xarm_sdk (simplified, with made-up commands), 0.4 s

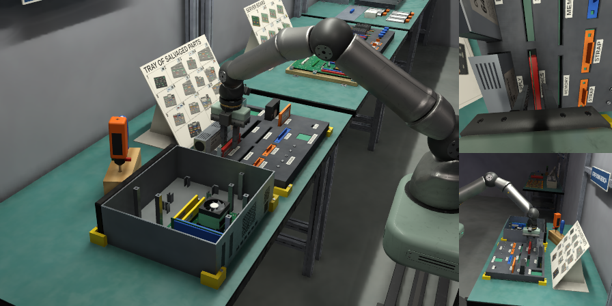R 649 -48 66, 0 0 -100, -100 3 0, 26. Base. Camera 92 1221 800, 35 -80 -49, -91 -42 3
arm.set_servo_cartesian([648.9, -48.1, 66.5, -179.9, 0.0, -91.7])
arm.set_gripper_position(203)
base.move(0.0, 0.0, 0.0)

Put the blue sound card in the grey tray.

arm.set_servo_cartesian([647.0, -44.0, 105.0, -179.9, 0.0, -91.7])
base.move(0.0, 0.1, 0.0)
